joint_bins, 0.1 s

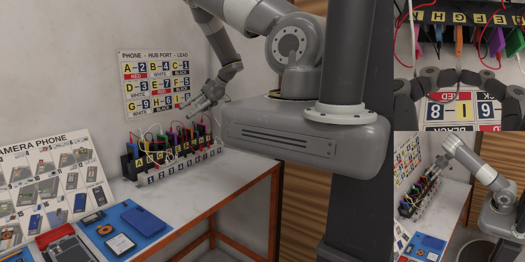R joints 1 56 -51 103 -57 -67 -1, 659 -323 1037, 62 6 -78, -3 100 5, 2, tips 0 -14 156, 30 126 156, 0 10 159, -30 126 155. Torso joints 905. Base. Camera -153 535 1267, 68 -68 -27, -72 -70 -4

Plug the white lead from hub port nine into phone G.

126 132 128 122 132 132 133 0 128 128 128 128 128 128 128 128 128 128 128 128 128 128 128 128
